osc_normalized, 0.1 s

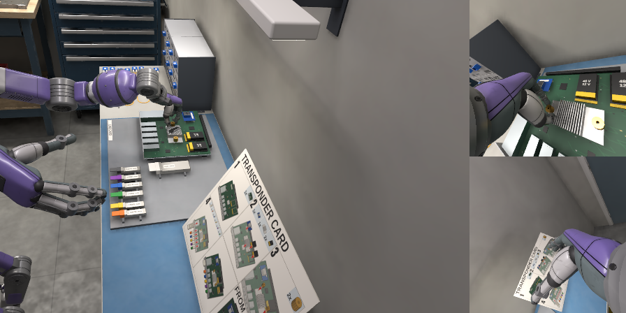R 421 -356 414, 86 43 -27, 35 -89 -30, 96, tips 15 -12 123, 21 106 124, 4 106 125, -13 107 122. L 660 294 54, 0 0 -100, -75 -67 0, 10, tips 15 -29 124, 15 -65 125, 6 -43 73, -10 -40 65. Base. Camera 487 -845 815, 28 74 -61, 96 -27 11

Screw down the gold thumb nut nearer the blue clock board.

[0.000, 0.000, 0.000, 0.000, 0.000, 0.000, -1.00, 0.000, 0.000, 0.000, 0.000, 0.000, 0.000, 0.000, 0.000, 0.000, 0.000, 0.000, 0.000, 0.000, 0.001, -0.002, 0.000, -0.001, -0.014, 0.89, -0.002, -0.014, -0.001, 0.001, 0.017, 0.001, 0.000, 0.000, 0.000, 0.000, 0.000, 0.000, 0.000, 0.000, 0.000]
